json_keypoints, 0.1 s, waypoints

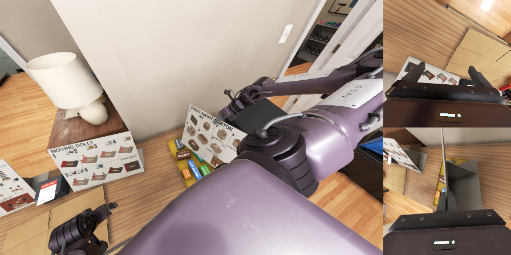R 343 -496 335, 44 36 -82, 0 -91 -41, 3. L 410 163 219, 34 0 -94, 0 100 0, 110. Base. Head -46 50. Camera 106 -58 857, 45 -46 -77, -72 -70 0
{"right": {"points": [290.2, -539.3, 433.3, 342.7, -485.2, 339.3, 342.6, -505.9, 330.1]}, "left": {"points": [368.3, 162.3, 332.1, 409.5, 227.7, 219.6, 409.8, 97.7, 219.3]}, "base": [0.0, 0.0, 0.000], "head": [-0.801, 0.872]}

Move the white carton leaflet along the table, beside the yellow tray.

{"right": {"points": [272.6, -600.3, 433.5, 328.3, -549.9, 339.3, 327.4, -568.1, 331.1]}, "left": {"points": [369.1, 163.0, 332.1, 409.7, 228.2, 219.3, 410.1, 98.2, 219.2]}, "base": [-0.1, 0.4, 0.000], "head": [-0.796, 0.873]}
